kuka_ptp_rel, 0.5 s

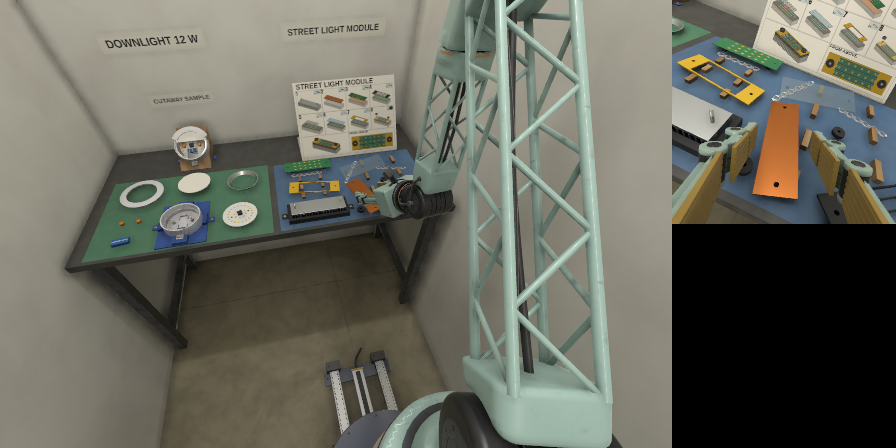R joints 15 50 138 158 61 -13, 787 -90 66, 80 13 -59, 25 -96 13, 76. Torso joints 147. Camera 57 193 755, 65 -14 -74, -21 -98 0

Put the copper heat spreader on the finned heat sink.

PTP_REL {A1 -1.02, A2 3.07, A3 -2.71, A4 1.26, A5 1.05, A6 -0.70}
